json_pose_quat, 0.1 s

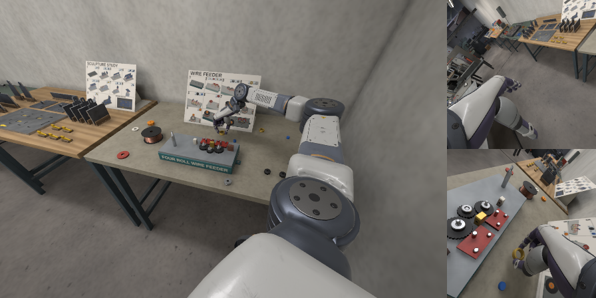R 501 -618 60, -3 -1 -100, 93 37 -3, 13, tips 15 27 124, 15 65 125, 6 44 68, -10 40 60, -21 40 54. L 515 366 574, 0 0 -100, -100 0 0, 96, tips 15 12 123, 21 -106 124, 4 -106 125, -13 -107 122, -28 -104 102. Base. Head -55 40. Camera 100 -70 508, 45 -63 -64, -81 -58 0
{"right": {"position": [0.501, -0.618, 0.060], "rotation": [0.008, -0.561, -0.827, 0.013], "gripper": 0.013, "thumb": [0.015, 0.027, 0.124], "index": [0.015, 0.065, 0.125], "middle": [0.006, 0.044, 0.068], "ring": [-0.010, 0.040, 0.060], "little": [-0.021, 0.040, 0.054]}, "left": {"position": [0.515, 0.366, 0.574], "rotation": [0.000, -0.707, 0.707, 0.000], "gripper": 0.096, "thumb": [0.015, 0.012, 0.123], "index": [0.021, -0.106, 0.124], "middle": [0.004, -0.106, 0.125], "ring": [-0.013, -0.107, 0.122], "little": [-0.028, -0.104, 0.102]}, "base": [0.000, 0.000, 0.000], "head": [-0.951, 0.691]}

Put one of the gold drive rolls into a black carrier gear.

{"right": {"position": [0.501, -0.559, 0.100], "rotation": [0.027, -0.568, -0.822, 0.038], "gripper": 0.000, "thumb": [0.017, 0.051, 0.116], "index": [0.019, 0.042, 0.116], "middle": [0.006, 0.044, 0.065], "ring": [-0.010, 0.041, 0.057], "little": [-0.021, 0.040, 0.052]}, "head": [-0.950, 0.690]}
